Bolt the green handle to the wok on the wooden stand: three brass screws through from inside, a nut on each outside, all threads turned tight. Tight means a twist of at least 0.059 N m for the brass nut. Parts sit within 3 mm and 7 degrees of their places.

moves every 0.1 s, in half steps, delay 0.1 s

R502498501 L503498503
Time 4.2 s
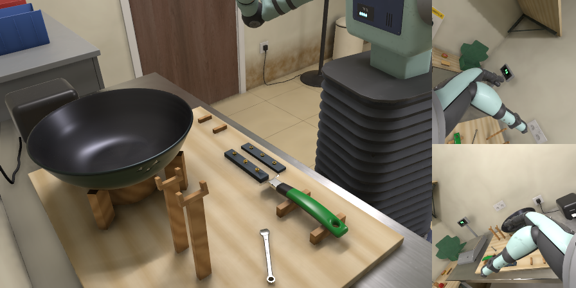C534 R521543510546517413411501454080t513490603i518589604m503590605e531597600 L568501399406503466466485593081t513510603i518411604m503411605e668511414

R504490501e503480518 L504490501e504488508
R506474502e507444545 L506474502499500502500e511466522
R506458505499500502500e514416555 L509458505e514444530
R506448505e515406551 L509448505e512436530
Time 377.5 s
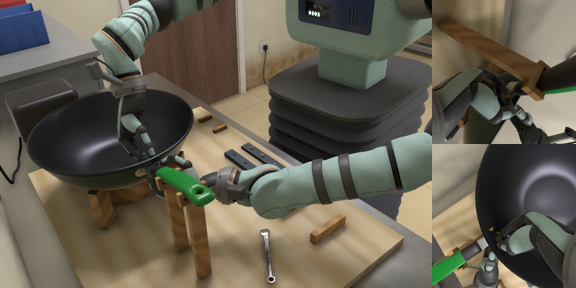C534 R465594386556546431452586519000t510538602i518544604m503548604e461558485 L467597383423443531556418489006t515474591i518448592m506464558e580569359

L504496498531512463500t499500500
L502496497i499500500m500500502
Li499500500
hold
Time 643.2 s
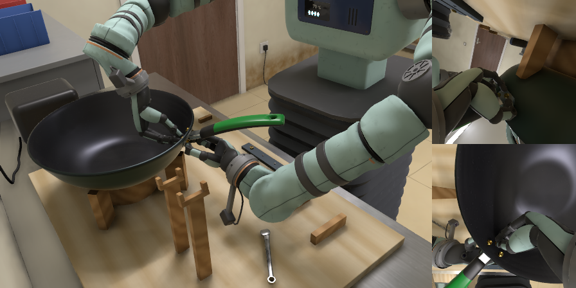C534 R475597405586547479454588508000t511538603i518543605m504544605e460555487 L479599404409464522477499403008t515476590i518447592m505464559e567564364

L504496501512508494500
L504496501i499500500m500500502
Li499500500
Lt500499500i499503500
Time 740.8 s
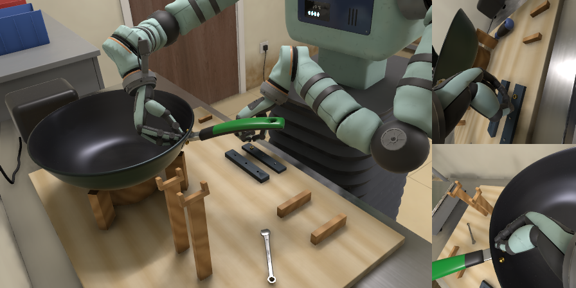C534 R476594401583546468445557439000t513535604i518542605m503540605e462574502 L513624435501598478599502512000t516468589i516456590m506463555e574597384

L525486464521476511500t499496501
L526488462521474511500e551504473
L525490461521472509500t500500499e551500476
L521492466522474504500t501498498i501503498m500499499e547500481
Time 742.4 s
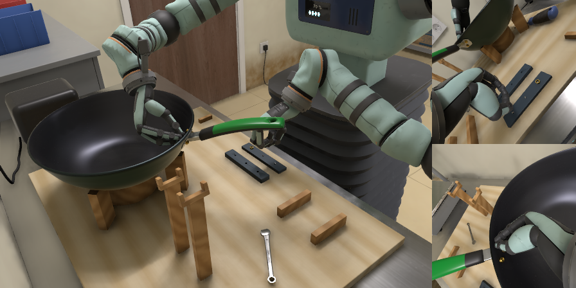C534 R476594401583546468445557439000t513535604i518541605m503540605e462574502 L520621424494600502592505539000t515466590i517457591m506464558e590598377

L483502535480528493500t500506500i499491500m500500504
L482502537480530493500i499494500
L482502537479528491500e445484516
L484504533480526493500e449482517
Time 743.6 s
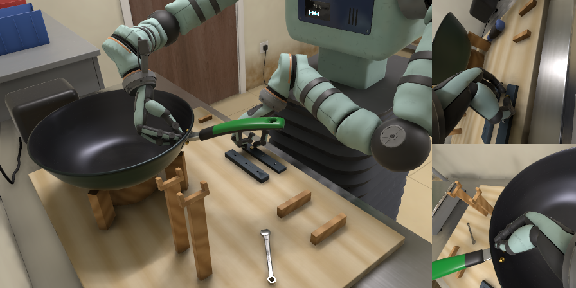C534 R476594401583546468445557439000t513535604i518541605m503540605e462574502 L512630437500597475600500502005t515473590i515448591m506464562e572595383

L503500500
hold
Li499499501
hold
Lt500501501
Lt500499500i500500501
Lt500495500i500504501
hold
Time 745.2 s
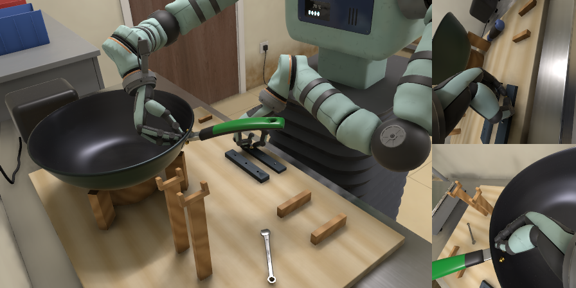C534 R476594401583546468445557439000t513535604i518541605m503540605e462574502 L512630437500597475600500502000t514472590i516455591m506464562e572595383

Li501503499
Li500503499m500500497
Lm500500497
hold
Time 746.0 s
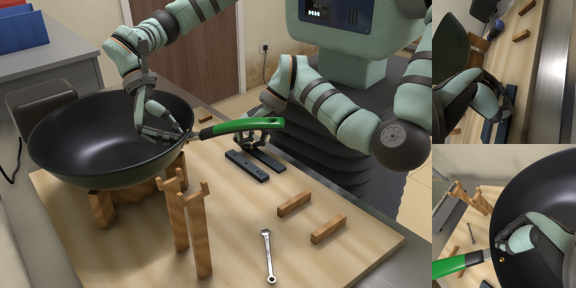C534 R476594401583546468445557439000t513535604i518541605m503540605e462574502 L512630437500597475600500502000t515471590i516454591m506463556e572595383

L503488500t500498499i500502499m500499500
hold
Lm500500501
hold
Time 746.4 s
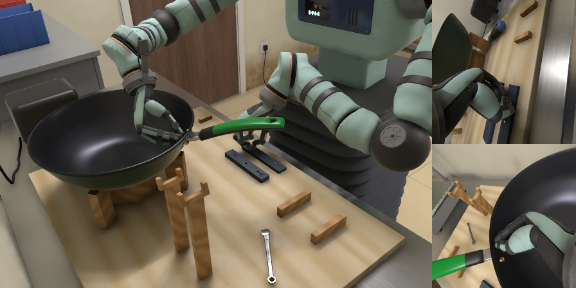C534 R476594401583546468445557439000t513535604i518541605m503540605e462574502 L512629437500597475600500502000t515471590i516454591m506463555e572595383

hold
L504486501
L503476502503500500500
L504478505511496496500
L504484508519492492500e500498497
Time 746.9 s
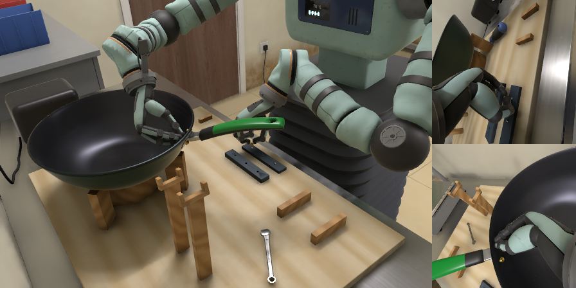C534 R476594401583546468445557439000t513535604i518541605m503540605e462574502 L512626437501597476600500502000t515471590i516454591m506463556e572595383

L504490511526490489500
L506494512530488490500
L507496513531488489500
L509496514531488489500
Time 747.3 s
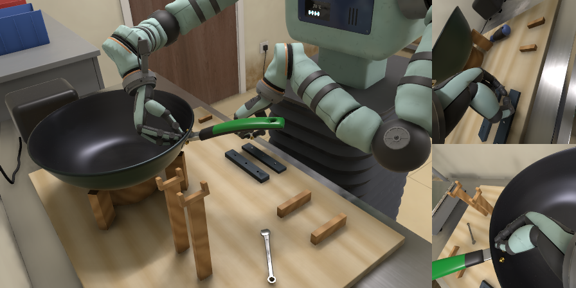C534 R476594401583546468445557439000t513535604i518541605m503540605e462574502 L513624440509599495599492509000t515471590i516454591m506463556e573595383

L507496513531486489500
L509494512531486489500
L510492513531486489500
L510494513533484487500
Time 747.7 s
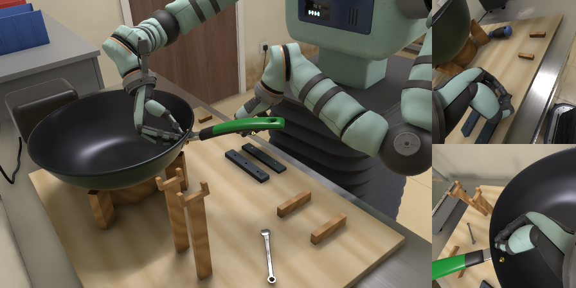C534 R476594401583546468445557439000t513535604i518541605m503540605e462574502 L515624444517596520597479515000t515471590i516454591m506463556e576598384

L510494510533484487500
L511492509530486487500
L513492510530486487500
L511494511530484487500
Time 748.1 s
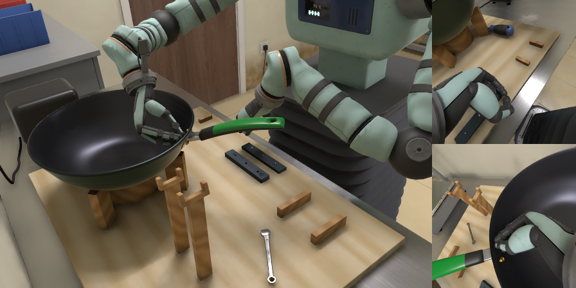C534 R476594401583546468445557439000t513535604i518541605m503540605e462574502 L517622448523585548591464520000t515471590i516454591m506463556e582601384

L511494511529484485500
L511494511529486485500
L510494510528486483500
L511494509528486483500
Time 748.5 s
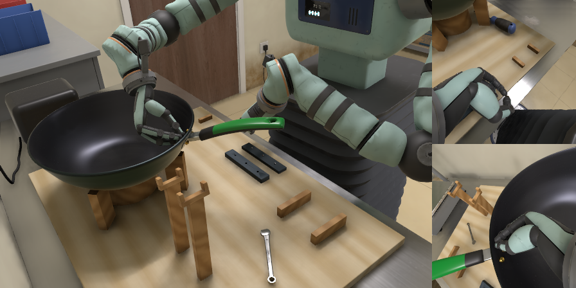C534 R476594401583546468445557439000t513535604i518541605m503540605e462574502 L519621450525571566585451521000t515471590i516454591m506463556e585602384

L510494510528486483500
L510492510528484483500
L510492510529486482500
L508494509529486482500e516514512
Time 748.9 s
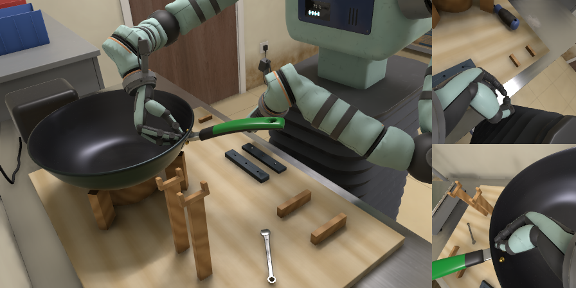C534 R476594401583546468445557439000t513535604i518541605m503540605e462574502 L520619454525549584573434517000t515471590i516454591m506463556e590605385

L507492510527486481500e515514514
L507492510527488481500e513510513
L504490508527488481500
L505492506526488482500
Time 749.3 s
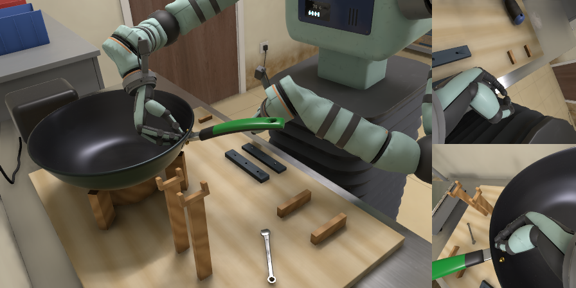C534 R476594401583546468445557439000t513535604i518541605m503540605e462574502 L521618456522529593563423509000t515471590i516454591m506463556e593607388

L505494504516492489500
hold
hold
hold
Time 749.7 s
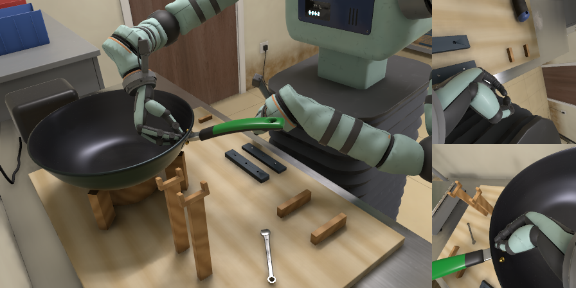C534 R476594401583546468445557439000t513535604i518541605m503540605e462574502 L521616457518515597555417503000t515471590i516454591m506463556e595608389

L503494502510494493500
L503490502522488484500
L503488500526486479500
L502490497526486479500e516510512
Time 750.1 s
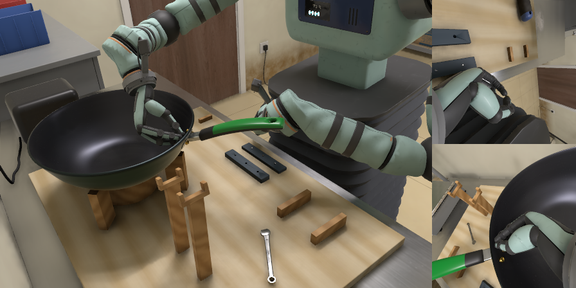C534 R476594401583546468445557439000t513535604i518541605m503540605e462574502 L521615457513503599548413497000t515471590i516454591m506463556e596609389

L502490494527486481500
L502488491526484479500
L501488488526484479500
L501488483525484481500
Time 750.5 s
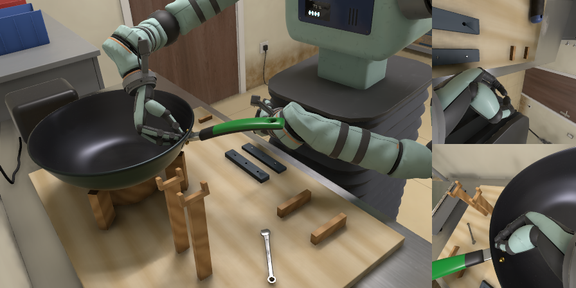C534 R476594401583546468445557439000t513535604i518541605m503540605e462574502 L520612455498480598533408482000t515471590i516454591m506463556e602611391

L498490476525482481500
L497492470523480480500e524504505
L497492465523480480500e524504505
L495492461522480481500e522502501
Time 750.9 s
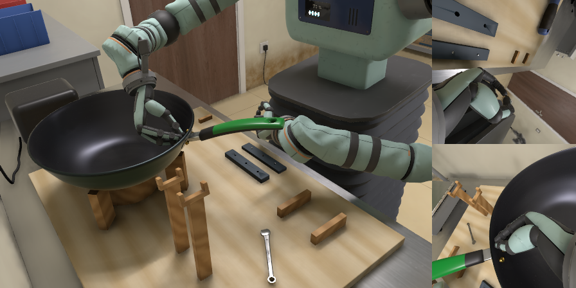C534 R476594401583546468445557439000t513535604i518541605m503540605e462574502 L519610450483466592524407471000t515471590i516454591m506463556e606611392

L489494451520478480500e520498497
L484494442519476482500
L477492432521474483500
L469492426519474485500
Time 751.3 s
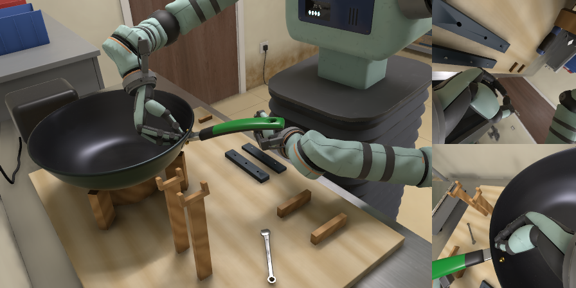C534 R476594401583546468445557439000t513535604i518541605m503540605e462574502 L515609437462456581516410460000t515471590i516454591m506463556e610611392

L461488420515474487500
L453486416514474491500e479494489
L448482417512476494500t500497499m500500501e469496491
L445478420511478496500i500503499
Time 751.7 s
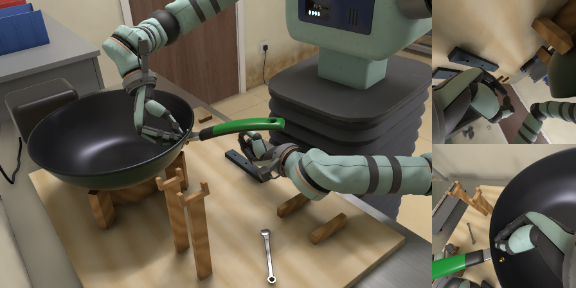C534 R476594401583546468445557439000t513535604i518541605m503540605e462574502 L503606416442451565518414451000t515471590i516454591m506463556e607609388

L443474423511480499500t500496499m499500500
L443472429512480501500i501504498m500499499
L452478448510484500500m500499498
L463484469506490499500t501496498
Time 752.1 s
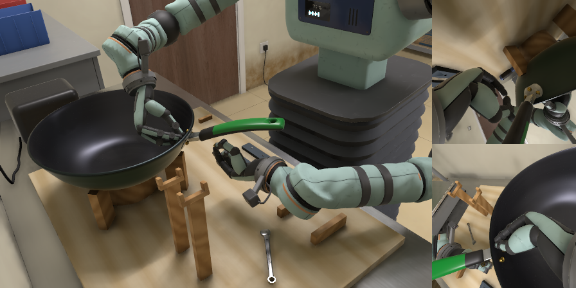C534 R476594400583546468445557439000t513535604i518541605m503540605e462574502 L491601402434447553523418447000t514471591i516455591m505463556e600607385

L477490490
L489496501
L498498503500498500500i500503499
L502498501t500497499i500502499
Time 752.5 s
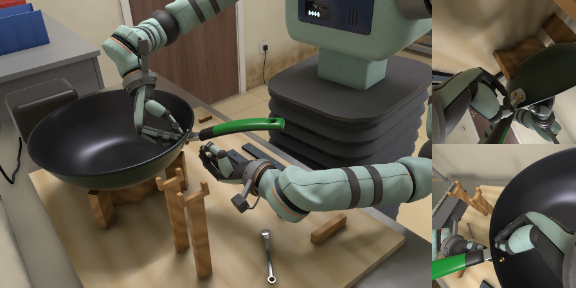C534 R476594401583546468445557439000t513535604i518541605m503540605e462574502 L486600399432446550525419447000t515471591i516455591m506462555e595605384

Lm500501501
Lm500501502
L502496501
R506498499 L494494498
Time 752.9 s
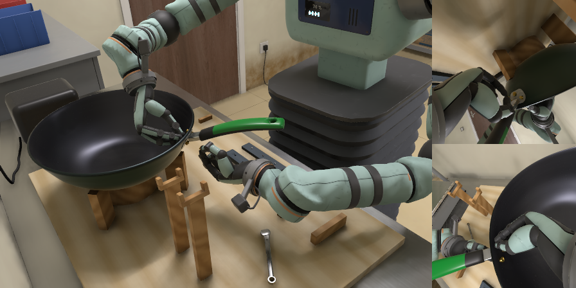C534 R476594401583546468445557439000t513535604i518541605m503540605e462574502 L486600399432446550525419447000t514471591i516455592m506463556e595605384

L487490497
L485490496
L485490496
L487490497
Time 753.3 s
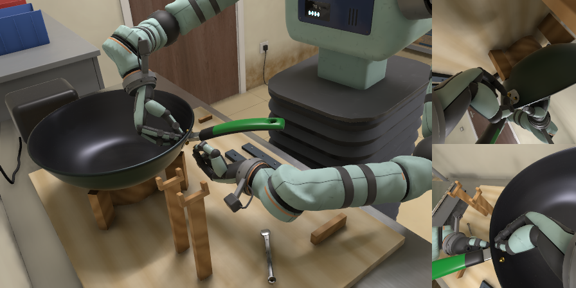C534 R476594400583546468445557439000t513535604i518541605m503540605e462574502 L482599398432446550525419447000t514471591i516455592m506463557e591604384

L493492500
R506498499508504499500 L499494502
R506498499516510495500 L500494503
R506498499519512492500
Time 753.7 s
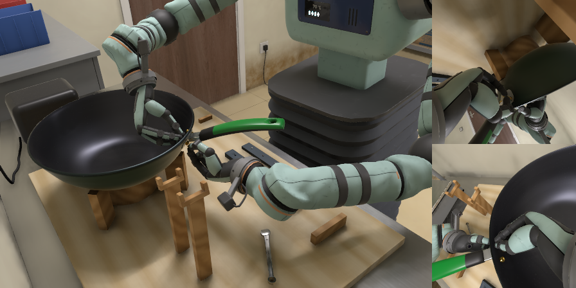C534 R476594400582547468444561445000t513535604i518541605m503540605e461572501 L481598398432446550525419447000t514471591i516455592m506463557e589603383

R506498499519510492500 L502496501
R504498498518510493500i499497499 L502496501
R504500498519510495500 L502496501
R504500501520510493500 L500496503
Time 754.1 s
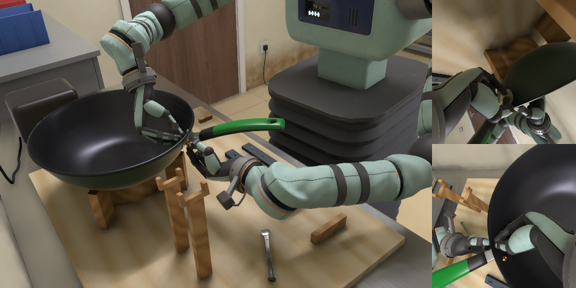C534 R476594400583546468444572459000t512535604i518541605m503540605e460567498 L481598399432446550525419447000t514470591i516454591m506463557e589603383

R504500501520510493500
R503500500520512493500 L500496503
R504500501518510493500 L500496503499500502500
R504500501518510493500 L500496503489496504500
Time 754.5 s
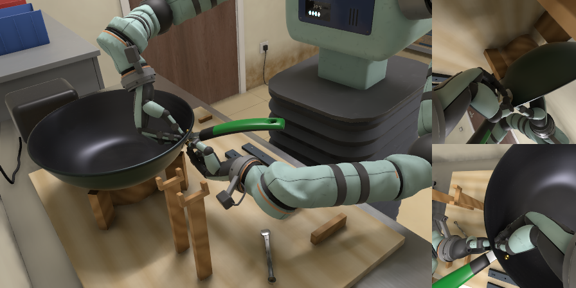C534 R476594400583546468445580474000t512534604i518540605m503540605e459563495 L480598399432446550525419447000t514470590i516456590m506463557e589603384

R504500501520510493500 L499496502481490508500
R504500501520510493500 L502496501478488509500t501497499e509510512
R504500501518510493500 L502496501478488509500i500501500
R504500501511508496500 L504498501486492505500t500497498m500500499
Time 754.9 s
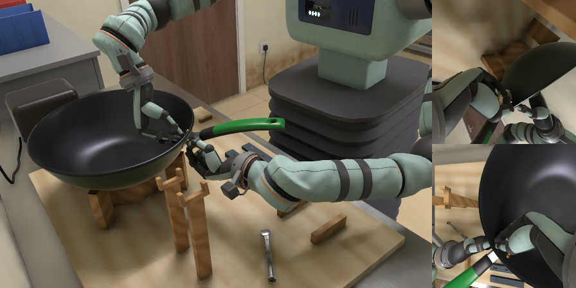C534 R476594400583546468448585488000t512534604i518540605m503540605e459560492 L480598399431450552533414460000t515470591i516457590m506463557e591605385

Lt500496498i500502500m500499499
L506500499m500499498
L507500498i500502500
L506498499t500497499
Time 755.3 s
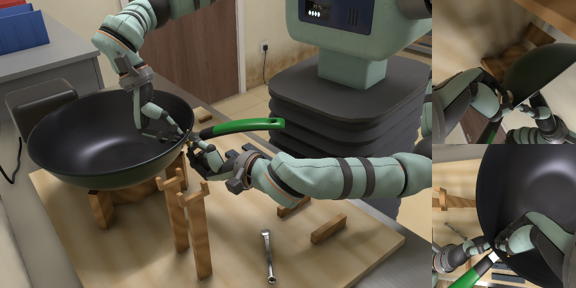C534 R476594400583546468449586492000t512534604i518540605m503540605e459558491 L481598398430451552535413464000t515468589i516458590m506463555e592605385

Li500502499
Li500502499
Lt500497499
Lt500499500i500501500
Lm500500501
Lt500498500m500501502
R502496501 Li500502499
hold
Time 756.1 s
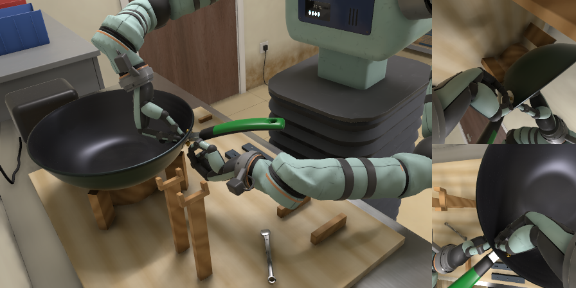C534 R476594400583546468449586492000t512534604i518540605m503540605e459558491 L481598398430451552535413464000t514467590i516458591m506463556e593605385

Lm500500501
hold
hold
R504500501 Li500501499
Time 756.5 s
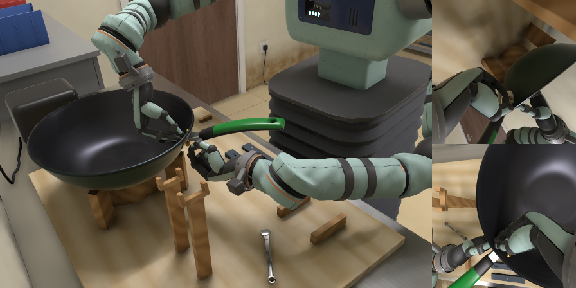C534 R476594400583546468449586492000t512534604i518541605m503540605e459558491 L481598398430451552535413464000t514467591i516458591m506463557e593605385

R506502499t501504499i499498499 Lt501502499i500497500m500500502
R504502501m500501500 Lt500506500i499491501m500501503
Rt501506498i499497499m500501500 Lt500508500i499490500m500501504
L502494504i499492500
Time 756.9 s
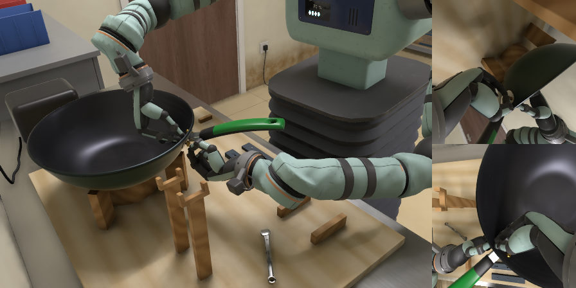C534 R476594400583546468449586492000t512534604i518541605m503539604e459558491 L481598398430451552535413464000t515469590i516455591m506464558e593605385

L501492506503500500500t500503500m499499503
L502494504511504496500
L503496502520510490500
L502496501528512486500
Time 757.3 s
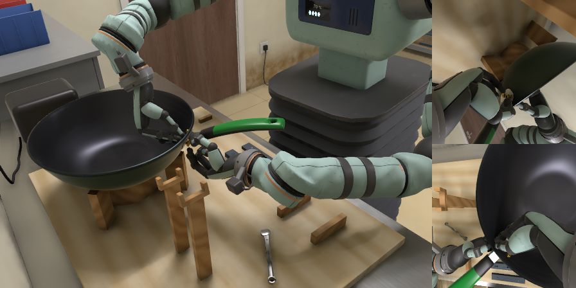C534 R476594400583546468449586492000t512534604i518540605m503540604e459558491 L481598399430450551533414461007t514474590i515447591m505464562e592605385

L502496501529512485500
L502496501529512485500
L502496501529510485500
L502496501529512485500
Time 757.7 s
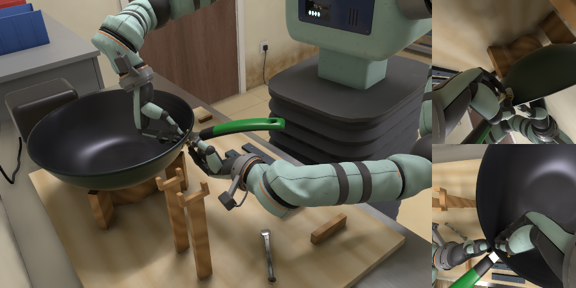C534 R476594400583546468449586492000t512534604i518540605m503540604e459558491 L481597399429447546519422440007t514474590i515446591m505463562e590603383

L502496501529512485500
L502496501529512485500
L504498501529512485500
L504498501529512485500
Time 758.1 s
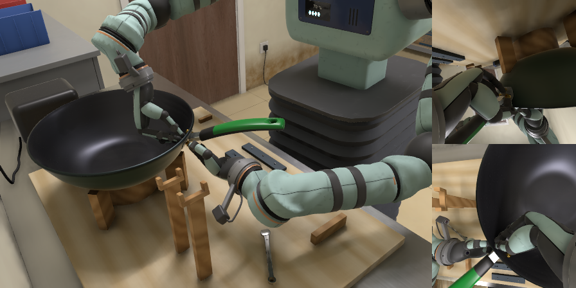C534 R476594400583546468449586492000t512534604i518540605m503540604e459558491 L481597399426446540504437423007t514474590i515446591m505463562e587602382

L502496501528510486500
L502496501517506491500
L502496501
hold
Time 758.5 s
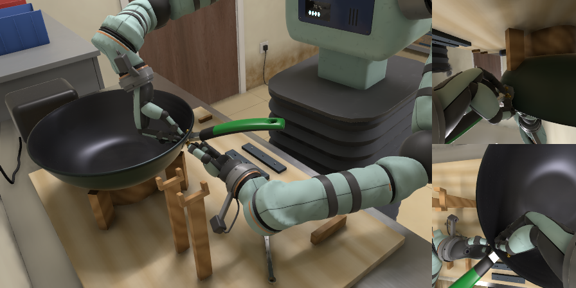C534 R476594400583546468449586492000t512534604i518540605m503540604e459558491 L481597398423446535493453412007t514474590i515446591m505463562e585601382

hold
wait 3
L500498503
hold
hold
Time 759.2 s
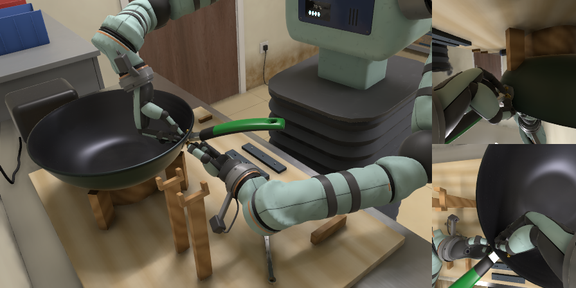C534 R476594400583546468449586492000t512534604i518540605m503540604e459558491 L481597399424446535493453412007t514474590i515446591m505463562e584601382

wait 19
L501498506t500495500i500505500
L500498507
hold
L500496503i500505500
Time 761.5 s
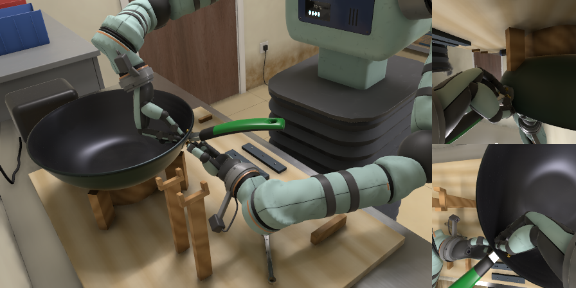C534 R476594400583546468449586492000t512534604i518540605m503540604e459558491 L481597399424446535493453412003t514471590i515449592m505463562e584601383

Lt500503500i500505500
hold
Li501505499
L502496501495498504500t501496499i501503498m500500499
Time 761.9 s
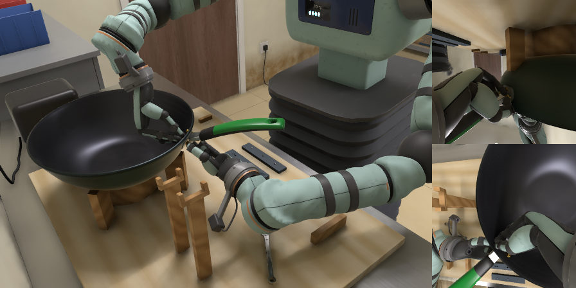C534 R476594400583546468449586492000t512534604i518540605m503540604e459558491 L480597400424446535493453412001t514472590i515454592m505463562e584601383

L502498501471488518500t501494498m500500498
L501498498443476532500t501493498i501504497m500500497
L501498498431472538500i501505497
L500498500429472537500m500500497e525518514
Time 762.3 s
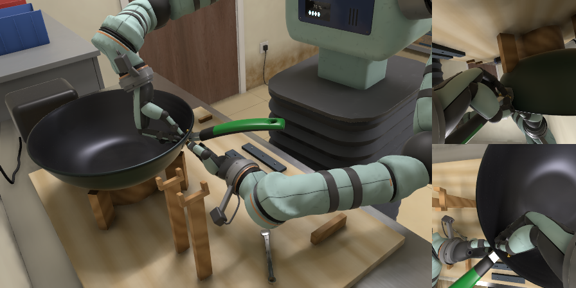C534 R476594400583546468449586492000t512534604i518540605m503540604e459558491 L480598400427445541508434425000t515471590i516455591m505463561e587602383

L500498500426472534500t500494497i501507496
L500498500431476531500t500493497m501500497
L500498500458486518500t500492497i500508496
L502496501485494506500t500492496i500508495m500500497
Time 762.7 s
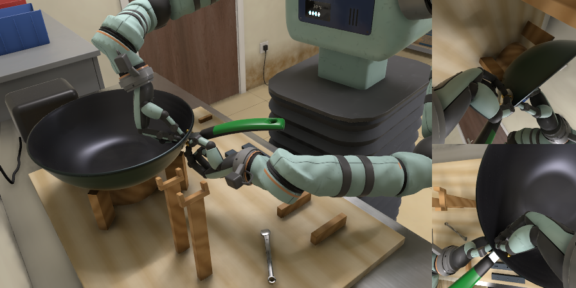C534 R476594400583546468449586492000t512534604i518540605m503540604e459558491 L480598400431454556541412477000t515471590i517455592m505463557e593606386

Lt501491496i502509495
Lt501492496i502508495m500500498
Lt500495498i501505497
Lt500498499i500502499m500500501
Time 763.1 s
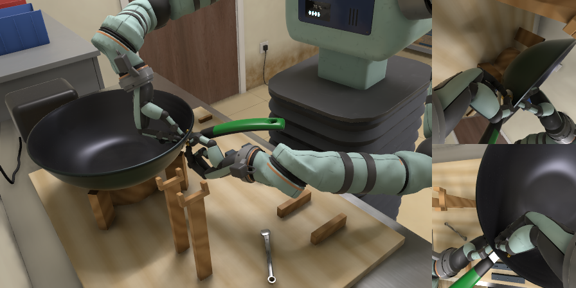C534 R476594400583546468449586492000t512534604i518540605m503540604e459558491 L480598400431455556542412481000t515471591i516455592m505463555e594606386

L502494501t500501500i499500500
Lt500502500i500499500
L502496501507502498500t500503500i500498500
L502496501533512487500t500503500i500497500
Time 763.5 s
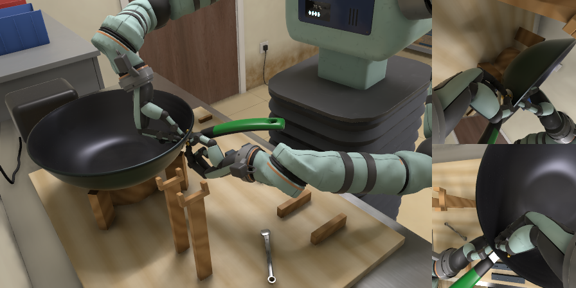C534 R476594400583546468449586492000t512534604i518540605m503540604e459558491 L480598400431455556542411480000t515471590i516454592m505463555e594606386

L502496501561522473500t500503500i499496500
L502498501571526466500t500501500i499496500
L503496500572526465500i499496500m500500502e468486496
L504496501571528463500m500500504
